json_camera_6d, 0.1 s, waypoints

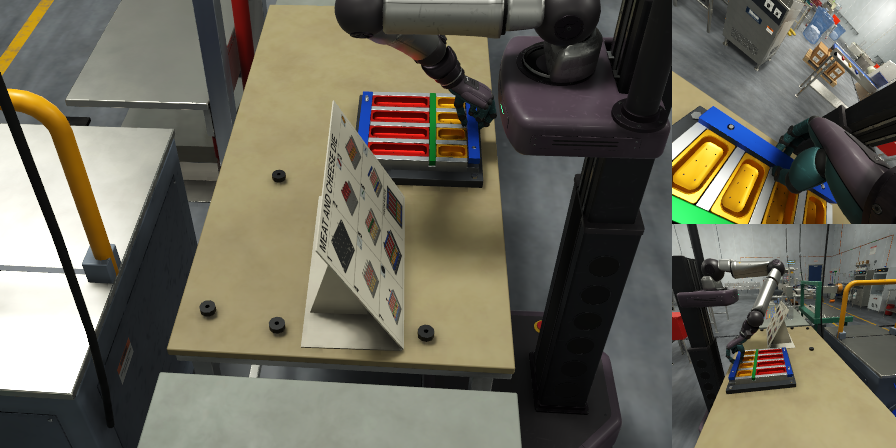R 320 -241 1870, 3 71 71, 100 3 -8, 19, tips 15 29 124, 24 64 125, 6 64 125, -10 43 55, -22 42 50. Base. Camera 2058, -3 -72 -70
{"arm": {"position": [0.320, -0.241, 1.870], "rotation": [0.083, -0.705, 0.704, 0.996, 0.035, -0.083], "gripper": 0.019, "thumb": [0.015, 0.029, 0.124], "index": [0.024, 0.064, 0.125], "middle": [0.006, 0.064, 0.125], "ring": [-0.010, 0.043, 0.055], "little": [-0.022, 0.042, 0.050]}, "base": [0.000, 0.000, 0.000]}

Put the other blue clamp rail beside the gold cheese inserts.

{"arm": {"position": [0.321, -0.241, 1.869], "rotation": [0.090, -0.700, 0.708, 0.995, 0.040, -0.087], "gripper": 0.005, "thumb": [0.016, 0.044, 0.120], "index": [0.023, 0.056, 0.123], "middle": [0.006, 0.056, 0.122], "ring": [-0.010, 0.044, 0.055], "little": [-0.021, 0.042, 0.050]}, "base": [0.000, -0.001, 0.000]}
